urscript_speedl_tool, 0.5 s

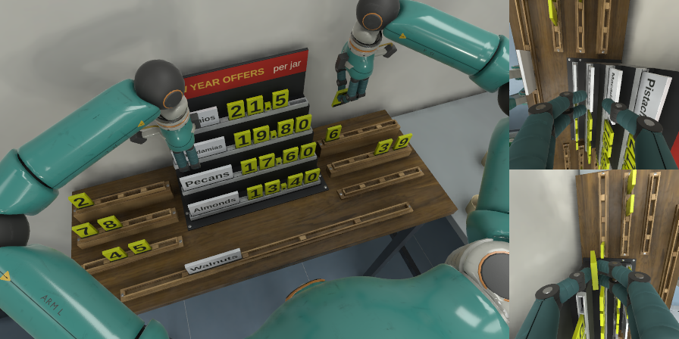R 195 562 595, -4 98 17, 30 18 -94, 3, tips 0 -10 145, 12 10 147, -12 10 146. L -163 559 417, -5 98 19, -27 -19 94, 21, tips 0 20 146, 12 -18 146, -12 -18 146. Base. Camera 803, -3 83 55, 100 4 0

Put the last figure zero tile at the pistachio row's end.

speedl(in_tool([-0.110, -0.022, -0.044, 0.11, 0.00, 0.01]), a=5) # right
rq_move(255) # right
set_thumb([0.000, 0.000, 0.000]) # right
set_index([0.000, 0.000, 0.000]) # right
set_middle([0.000, 0.000, 0.000]) # right
speedl(in_tool([0.209, -0.090, 0.028, 0.20, 0.01, -0.01]), a=5) # left
rq_move(211) # left
set_thumb([0.000, 0.000, 0.000]) # left
set_index([0.000, 0.000, 0.000]) # left
set_middle([0.000, 0.000, 0.000]) # left
set_base([0.000, 0.000, 0.000])
